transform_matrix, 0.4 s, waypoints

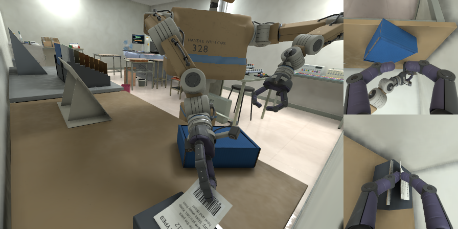R 711 -197 108, 92 -12 -36, 26 -51 82, 0, tips 0 -7 145, 0 6 146. L 398 113 162, 35 -55 -75, 81 58 -4, 16, tips 0 16 130, 0 -17 131. Base. Camera 928 -316 352, -91 16 -38, 14 99 8
right matrix: 0.286 0.257 0.923 0.711 0.851 -0.510 -0.122 -0.197 0.440 0.821 -0.364 0.108; gripper: 0.000; thumb: 0.000 -0.007 0.145; index: 0.000 0.006 0.146
left matrix: -0.461 0.814 0.355 0.398 0.599 0.580 -0.552 0.113 -0.655 -0.042 -0.755 0.162; gripper: 0.016; thumb: 0.000 0.016 0.130; index: 0.000 -0.017 0.131
base: 0.000 0.000 0.000

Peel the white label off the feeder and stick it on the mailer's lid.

right matrix: 0.288 0.256 0.923 0.718 0.850 -0.512 -0.123 -0.211 0.441 0.820 -0.365 0.164; thumb: 0.000 -0.004 0.144; index: 0.000 0.000 0.144
left matrix: -0.273 0.952 0.138 0.443 0.859 0.306 -0.410 0.086 -0.432 0.007 -0.902 0.138; gripper: 0.006; thumb: 0.000 0.012 0.130; index: 0.000 -0.010 0.131
